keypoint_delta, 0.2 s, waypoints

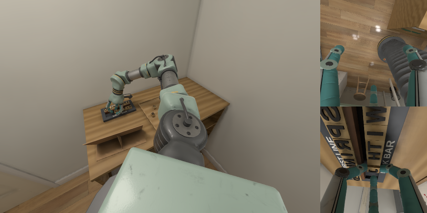R -309 525 516, -34 93 -12, 5 -11 -99, 29, tips 0 -24 147, 18 13 146, -17 10 145. L -427 323 -129, 0 100 0, 27 0 96, 142, tips 0 82 147, 71 -41 147, -71 -41 147. Base. Head -74 43. Camera 1412, 0 68 73, 100 0 0

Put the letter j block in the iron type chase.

R500501500501498486499501515t500504499i500495500m500500500 L500500500500500500500500500 B500500500
